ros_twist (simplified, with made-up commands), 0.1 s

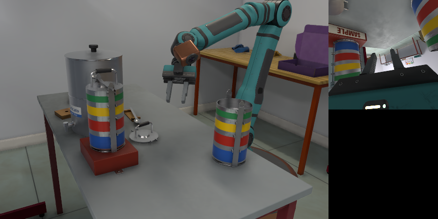R 546 85 185, 58 47 -67, -62 79 1, 40. Camera 1166 758 481, -61 -72 -34, -77 64 2

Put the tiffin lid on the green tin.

twist: {linear: {x: 0.042, y: -0.140, z: -0.083}, angular: {x: -0.03, y: 0.02, z: -0.77}}
gripper: {position: 0.040}
